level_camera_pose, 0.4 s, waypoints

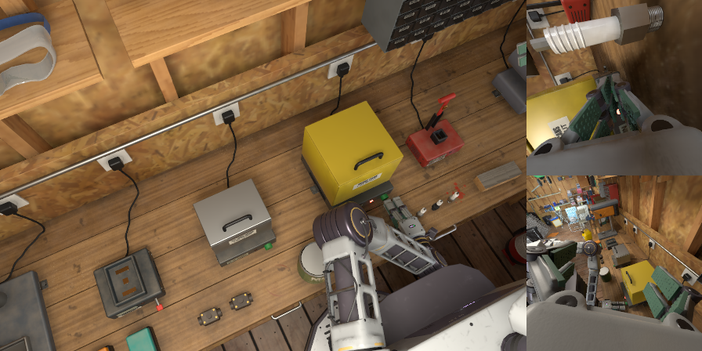R 512 693 522, -91 35 -22, -5 44 90, 112. L 374 1276 450, -25 32 91, 14 95 -30, 4. Camera 1308, -3 92 40, 100 3 0
R628673380409535478495544590112 L594819362475532591514595470004

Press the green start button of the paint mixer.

L597801355474532591514595470053
